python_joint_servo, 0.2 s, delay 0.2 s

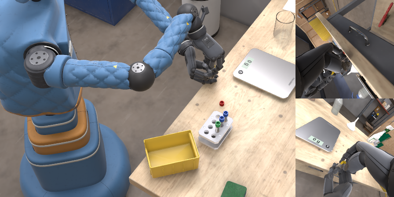R joints 100 27 -88 80 56 -104 102, 649 -224 84, 0 0 -100, 58 -81 0, 9, tips 17 35 124, 25 60 125, 6 59 125, -13 42 58. L joints 87 -6 -103 55 5 5 -11, 658 -225 25, 86 -48 -18, 51 84 18, 0, tips 25 -45 121, 25 -61 123, 6 -32 84, -13 -49 118. Torso joints 302. Camera 314 -1375 1409, 5 62 -78, 98 -17 -7
right.servo_j([1.752, 0.467, -1.537, 1.402, 0.970, -1.809, 1.787])
right.gripper.move(0.009)
right.move_thumb(0.017, 0.035, 0.124)
right.move_index(0.025, 0.060, 0.125)
right.move_middle(0.006, 0.059, 0.125)
right.move_ring(-0.013, 0.042, 0.058)
left.servo_j([1.517, -0.097, -1.793, 0.956, 0.092, 0.090, -0.193])
left.gripper.move(0.000)
left.move_thumb(0.025, -0.045, 0.121)
left.move_index(0.025, -0.061, 0.123)
left.move_middle(0.006, -0.032, 0.084)
left.move_ring(-0.013, -0.049, 0.118)
torso.move(0.302)

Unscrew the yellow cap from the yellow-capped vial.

right.servo_j([1.762, 0.466, -1.530, 1.399, 0.974, -1.817, 1.779])
right.gripper.move(0.000)
right.move_thumb(0.018, 0.042, 0.122)
right.move_index(0.025, 0.055, 0.124)
right.move_middle(0.006, 0.056, 0.125)
right.move_ring(-0.013, 0.042, 0.060)
left.servo_j([1.516, -0.098, -1.795, 0.953, 0.093, 0.091, -0.192])
left.move_thumb(0.026, -0.061, 0.113)
left.move_index(0.024, -0.049, 0.119)
left.move_middle(0.006, -0.038, 0.094)
left.move_ring(-0.012, -0.039, 0.112)
